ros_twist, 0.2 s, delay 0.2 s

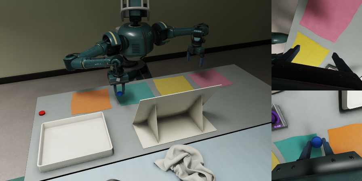R 363 -328 103, -1 0 -100, -25 -97 0, 36. L 399 250 170, -1 0 -100, 100 0 -1, 110. Base. Camera 1371 -813 807, -73 43 -53, 52 85 -2

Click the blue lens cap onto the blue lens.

right_twist: {linear: {x: 0.112, y: 0.188, z: 0.007}, angular: {x: 0.00, y: 0.00, z: 0.00}}
right_gripper: {position: 0.000}
left_twist: {linear: {x: 0.000, y: 0.000, z: 0.000}, angular: {x: 0.00, y: 0.00, z: 0.00}}
left_gripper: {position: 0.110}
cmd_vel: {linear: {x: 0.000, y: 0.000}, angular: {z: 0.00}}
